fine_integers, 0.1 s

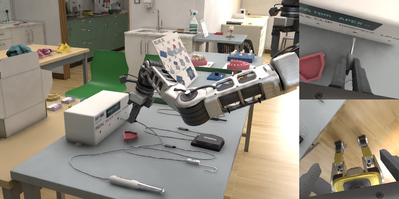R 278 -24 301, 0 0 -100, 0 -100 0, 110. L 567 421 48, 30 21 -93, 58 -82 0, 12. Camera -377 977 494, 79 -53 -32, -55 -83 1
27829,-2370,30056,-31413,1,11,11000,56709,42080,4778,-28387,-8982,-5400,1216

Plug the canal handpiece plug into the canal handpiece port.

27822,-2365,30057,-31412,-5,9,11000,57568,42827,4777,-28380,-8963,-5426,2
